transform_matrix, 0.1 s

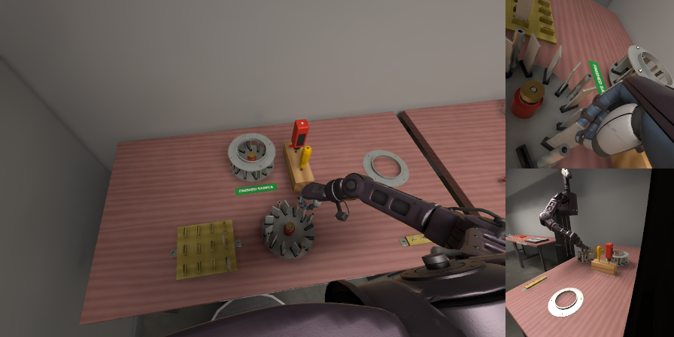R 385 -262 94, -8 7 -99, 68 73 0, 0, tips 13 34 104, 20 45 105, 4 45 105, -9 36 47, -18 35 42. Base. Head -14 56. Camera 119 -20 798, 54 -13 -83, -23 -97 0
matrix: -0.726 0.684 -0.078 0.385 0.680 0.730 0.071 -0.262 0.106 -0.001 -0.994 0.094; gripper: 0.000; thumb: 0.013 0.034 0.104; index: 0.020 0.045 0.105; middle: 0.004 0.045 0.105; ring: -0.009 0.036 0.047; little: -0.018 0.035 0.042
base: 0.000 0.000 0.000
head: -0.236 0.986

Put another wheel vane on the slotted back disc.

matrix: -0.740 0.672 0.001 0.379 0.671 0.738 0.070 -0.262 0.047 0.052 -0.998 0.092; thumb: 0.013 0.046 0.099; index: 0.019 0.039 0.102; middle: 0.004 0.040 0.102; ring: -0.009 0.036 0.046
